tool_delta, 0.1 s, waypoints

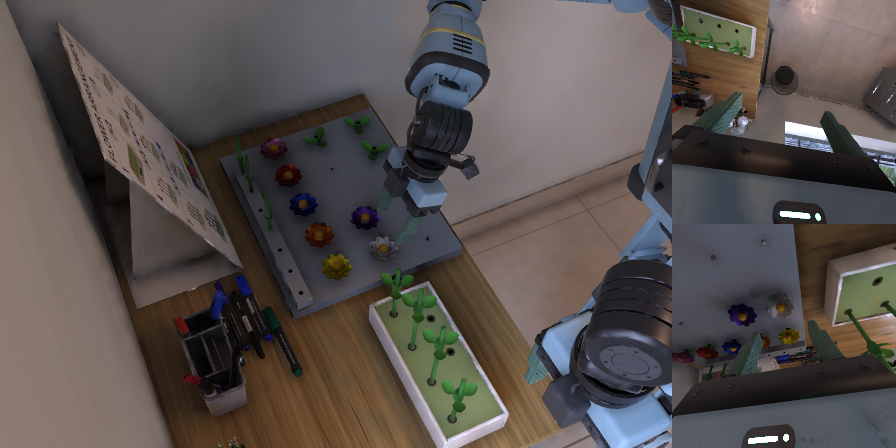R 89 1051 754, -31 94 -14, 41 0 -91, 64. L 220 712 269, 0 100 0, 42 0 -91, 110. Base. Camera 1178, -1 81 58, 100 1 0

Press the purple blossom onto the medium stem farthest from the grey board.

R512425545500499500500 L500499500500500500500 B499500500
